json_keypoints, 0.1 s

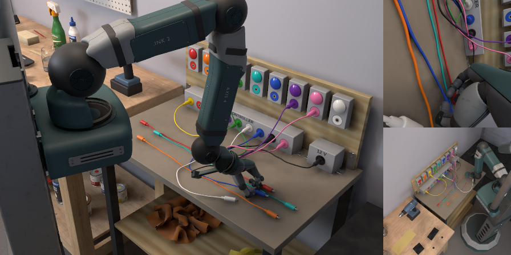R 502 -34 860, 32 -46 -83, 83 56 1, 2, tips 17 35 107, 18 61 108, 6 43 74. Base. Camera -62 -852 1656, 35 79 -51, 91 -41 -1
{"arm": {"points": [463.6, 21.2, 959.9, 492.4, -40.3, 860.4, 510.7, -28.0, 860.6], "thumb": [17.1, 34.8, 106.8], "index": [18.0, 60.5, 108.0], "middle": [6.2, 43.1, 74.5]}, "base": [0.0, 0.0, 0.000]}

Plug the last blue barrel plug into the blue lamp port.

{"arm": {"points": [463.0, 20.5, 958.1, 492.3, -40.7, 858.6, 509.1, -29.5, 858.7], "thumb": [18.1, 35.5, 106.4], "index": [18.9, 56.4, 108.1], "middle": [6.0, 43.3, 74.3]}}
